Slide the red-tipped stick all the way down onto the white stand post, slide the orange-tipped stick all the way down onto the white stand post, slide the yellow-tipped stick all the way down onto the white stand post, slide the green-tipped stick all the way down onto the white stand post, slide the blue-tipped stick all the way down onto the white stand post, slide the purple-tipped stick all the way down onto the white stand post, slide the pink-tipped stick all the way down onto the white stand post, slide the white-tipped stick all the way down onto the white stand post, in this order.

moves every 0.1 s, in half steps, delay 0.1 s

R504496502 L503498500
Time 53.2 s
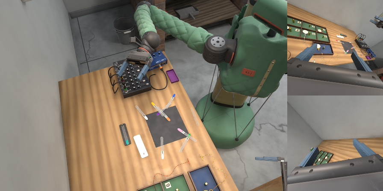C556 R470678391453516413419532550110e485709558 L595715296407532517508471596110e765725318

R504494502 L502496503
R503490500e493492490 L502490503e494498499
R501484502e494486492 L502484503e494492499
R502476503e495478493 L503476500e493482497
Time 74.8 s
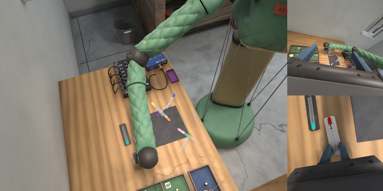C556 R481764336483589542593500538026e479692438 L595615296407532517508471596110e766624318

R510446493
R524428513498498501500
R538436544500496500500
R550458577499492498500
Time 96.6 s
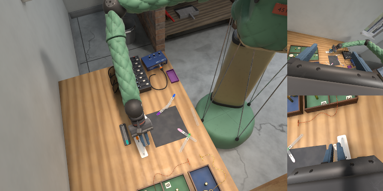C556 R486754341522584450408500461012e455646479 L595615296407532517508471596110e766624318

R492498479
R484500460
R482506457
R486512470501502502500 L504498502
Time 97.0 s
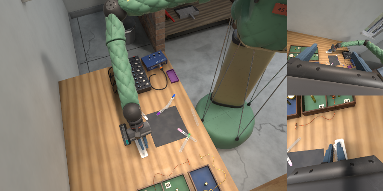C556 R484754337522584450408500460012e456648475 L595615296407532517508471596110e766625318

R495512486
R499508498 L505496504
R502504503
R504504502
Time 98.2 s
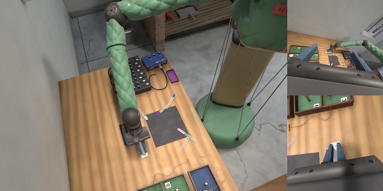C556 R482759333521584450408500461012e457652472 L595615296407532517508471596110e766625318

R501502502
R501502502
R501500502
hold
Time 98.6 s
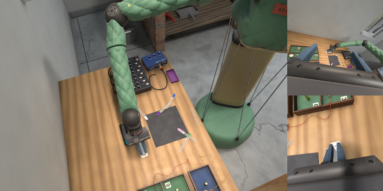C556 R482760333521584450408500461012e457653471 L595615296407532517508471596110e766625318

hold
hold
R503498500
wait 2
R502498503
hold
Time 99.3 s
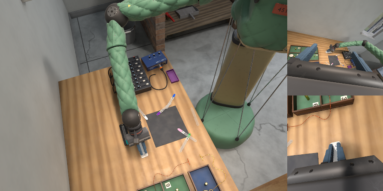C556 R482761333521584450408500461012e457653471 L595615296407532517508471596110e766625318

hold
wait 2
R503498500
hold
hold
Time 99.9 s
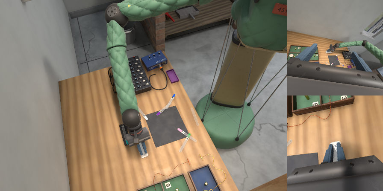C556 R482761333521584450408500461012e457653471 L595615296407532517508471596110e766625318

hold
R501502502
R501506502
R504508502
R504504502
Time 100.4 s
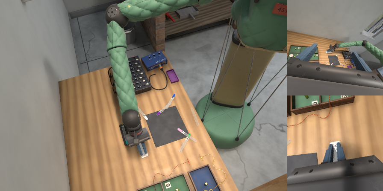C556 R482762333521584450408500461012e457654471 L595615296407532517508471596110e766625318

hold
hold
hold
R503498500499500498514
hold
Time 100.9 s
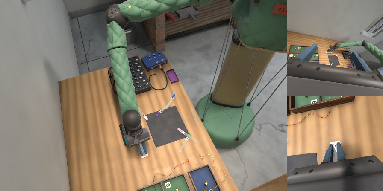C556 R482763333521584450408500461012e457654470 L595615296407532517508471596110e766625318

hold
hold
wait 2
R500468507
R500436510
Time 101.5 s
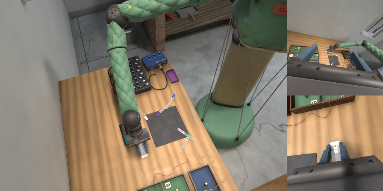C556 R482763333521584450408500461026e457654470 L595615296407532517508471596110e766625318

R498400514498502501500
R506388515500506500500
R533410519500518500500
R567450519500530500500
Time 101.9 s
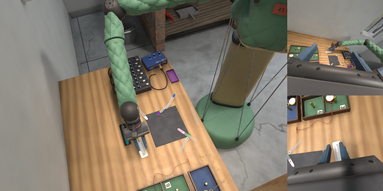C556 R482746335520584449407500463026e455645477 L595615296407532517508471596110e766625318

R583478517500538500500
R584492514500540500500
R585500516500542500500
R590500517500546500500
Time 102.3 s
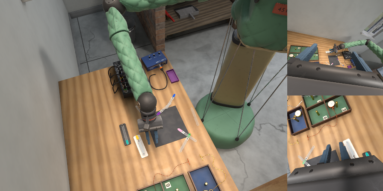C556 R497739339507584446401500488026e455645479 L595615296407532517508471596110e766625318

R603502518500552500500
R610514520500556500500
R605528521500556500500e533608433
R592552519500550500500e542612431
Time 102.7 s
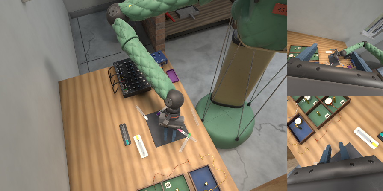C556 R514740342490584446402500519026e458658473 L595615296407532517508471596110e766625318

R572568512500542500500
R555564512500530500500
R536546509e524542461
R519524506501504502500e508510470
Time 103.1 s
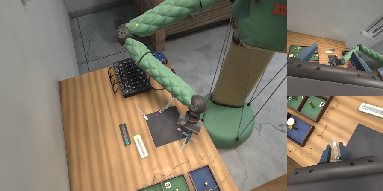C556 R533754345472584453415501552026e467679463 L595615295407532517508471595110e765625318

Re503504480
hold
hold
R487508478500500500495
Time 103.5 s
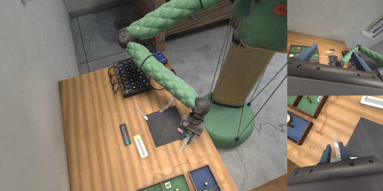C556 R535757346470584454416500554026e467680460 L595615296407532517508471596110e766625318

R473522458500498500500
R472530456
R478532469
R488526484
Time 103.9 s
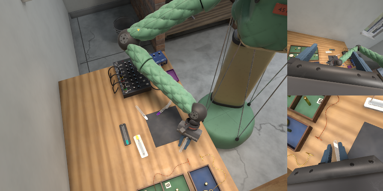C556 R531761339471584454415500553021e468681458 L595615296407532517508471596110e765625318

R498514497
R503504500
R504500502
hold
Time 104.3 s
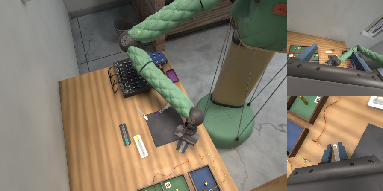C556 R529766337471584454415500553021e469683457 L595615296407532517508471596110e766624318

hold
R504500502500500500497
hold
hold
R502500503500500500497
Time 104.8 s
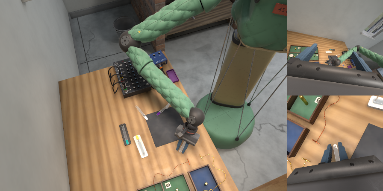C556 R529766337471584454415500553018e470683457 L595615296407532517508471596110e765625318

hold
R501500502502500499497
hold
R503500500500500500497
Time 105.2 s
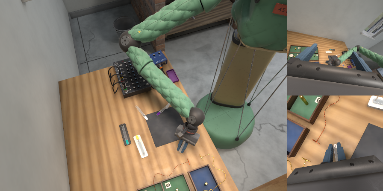C556 R529766337471584454415500553013e470683457 L595615296407532517508471596110e765625318

hold
hold
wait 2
R501498502500500500496
R499496498e500496486
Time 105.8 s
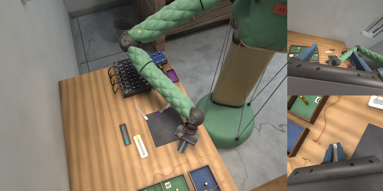C556 R529766337471584454415500553012e470683457 L595615296407532517508471596110e765625318

R493496490e500498483
R490496483
R488496479498500501500
R487496478497500502500
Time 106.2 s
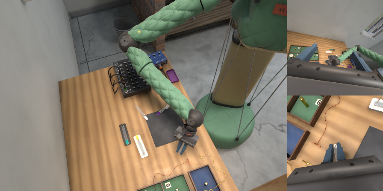C556 R528766334471584454415500553012e469683455 L595615296407532517508471595110e765625318

R488494479495500503500e504498478
R488494479495500503500e500492473
R485496476e502494474
R485498476498500501500e505502477
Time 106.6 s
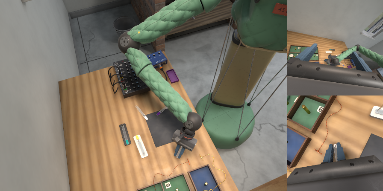C556 R524765329469582451415500553012e469681453 L595615296407532517508471596110e766624318

R489496481
R494498487
R497496492
hold
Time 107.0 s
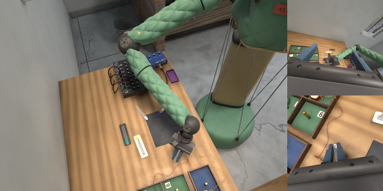C556 R522765325469582451415500553012e469681450 L595615296407532517508471595110e766624318

hold
hold
hold
R502496506498500501500e497492485
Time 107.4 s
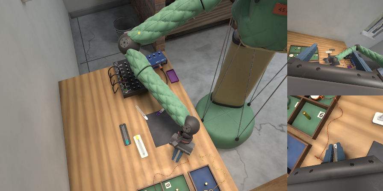C556 R521765325469581451415500553012e469681450 L595615296407532517508471596110e766624318

R500496510497500502500e492478481
R496496515e488470484
R489496520e487470489
R483498514e491480494
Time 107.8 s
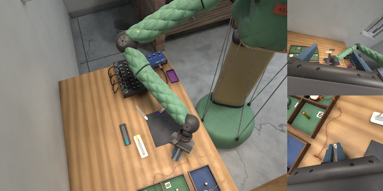C556 R521765326468580450415500553012e467676449 L595615296407532517508471596110e766624318

R478498503e495490496
R468496493e498492497
R461496491e498492497
R466496490
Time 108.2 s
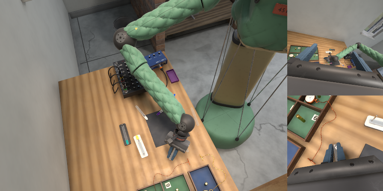C556 R516765327468580450415500553012e465672450 L595615296407532517508471596110e766624318

R474496491
R487496495
hold
hold
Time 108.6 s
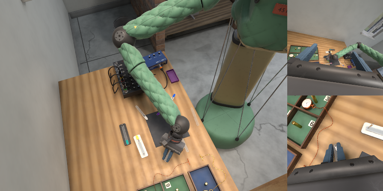C556 R510765325468580450415500553012e464670451 L595615296407532517508471596110e766624318

hold
R500482503
R495466506
R488450511500494500500
R485444513500488500500
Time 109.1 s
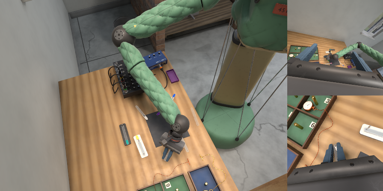C556 R509762326468580450415500553012e463669452 L595615296407532517508471595110e766624318

R485452513500482500500
R485470510500480500500
R486484512500478500500
R486488512500476500500e490472514
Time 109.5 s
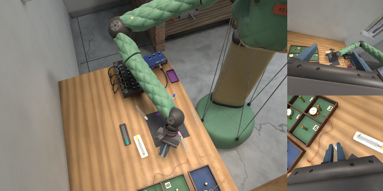C556 R505753328474581447410500543012e460661458 L595615296407532517508471596110e766624318

R485492513498476501500
R486494512499476498500
R486496515500476500500
R485496513500476500500
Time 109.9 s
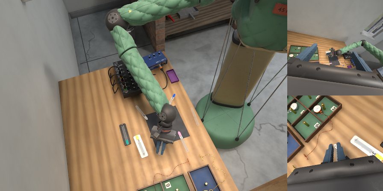C556 R502752330484580443404500527012e457654464 L595615296407532517508471596110e766625318

R485498513500476500500
R486498512500476500500
R485498513500476500500
R485498513500476500500
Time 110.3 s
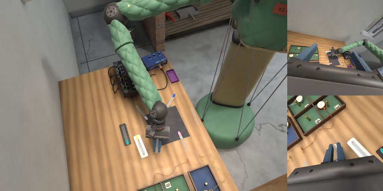C556 R498752333494580441400500509012e456649468 L595615296407532517508471596110e766625318

R485498513500476500500
R485498513500476500500
R486500515500476500500
R489500515500476500500
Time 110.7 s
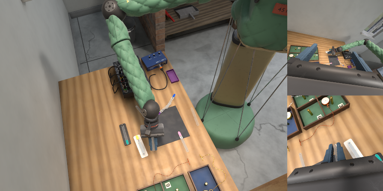C556 R495753335505580441400500492012e455645471 L595615296407532517508471596110e766625318

R488498514500476500500
R484498516500476500500
R484498516500476500500e497486490
R482498515500476500500e498488487
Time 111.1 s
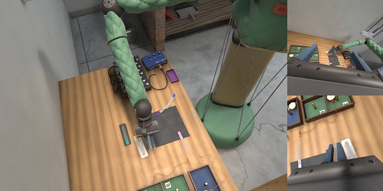C556 R491753338515580443403500474012e454641473 L595615296407532517508471596110e766625318

R482498515500482500500e499492491
R481500518500488500500
R486498512
hold
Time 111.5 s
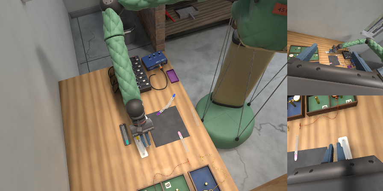C556 R487754341522580445407500462012e454638474 L595615296407532517508471596110e766625318

hold
hold
hold
R493498480
R484498460500498500500
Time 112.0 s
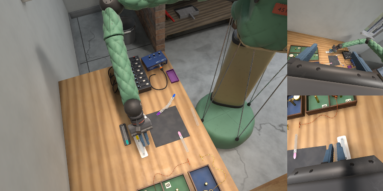C556 R486754341523580445408500461012e454637475 L595615296407532517508471596110e766625318

R483502456
R490504468
R494504485
R500504497
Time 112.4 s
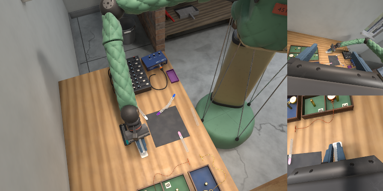C556 R483755334524580446408501460012e454640469 L595615296407532517508471595110e766625318

R504504502
R504504502
hold
hold
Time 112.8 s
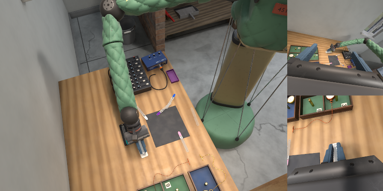C556 R482757333524580445408500460012e454641468 L595615296407532517508471596110e766625318

hold
hold
R502500503
R502502503
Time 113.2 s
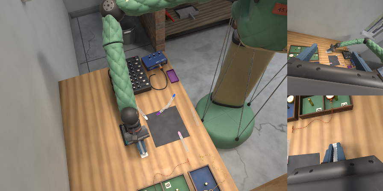C556 R482757333524580445408500460012e454641467 L595615296407532517508471595110e766625318

R504502502
R504502502
R504502502
R501502502
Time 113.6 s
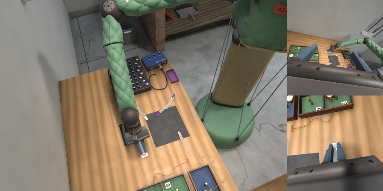C556 R482758333524580445408500460012e455642467 L595615296407532517508471596110e766625318

hold
hold
hold
R504502502
R504508502
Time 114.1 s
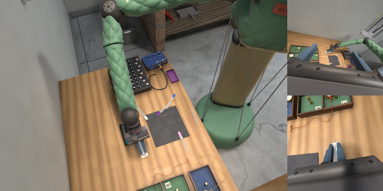C556 R482759333524580445408500460012e455642467 L595615296407532517508471596110e766625318

R504512502
R503510500
R503506500
R503502500
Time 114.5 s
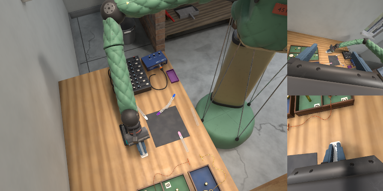C556 R482762333524580446408500460012e455644466 L595615296407532517508471596110e766625318

hold
hold
hold
R504496502498500501514
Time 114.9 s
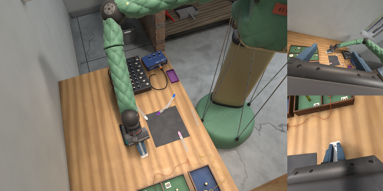C556 R482763333524580445408500460012e455644465 L595615296407532517508471596110e766625318

hold
hold
hold
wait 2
R501468509
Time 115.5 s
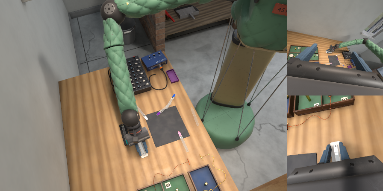C556 R482763333524580445408500460026e455644466 L595615296407532517508471596110e766625318

R501440522501502502500
R514432554504510502500
R533446582507518503500
R543470589508526501500
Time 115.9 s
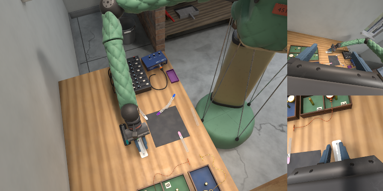C556 R482755336522581445408499462026e454638473 L595615295407532517508471595110e766625318

R546490583511530502500
R545502578511534502500
R548504589514540502500
R556504603517546500500
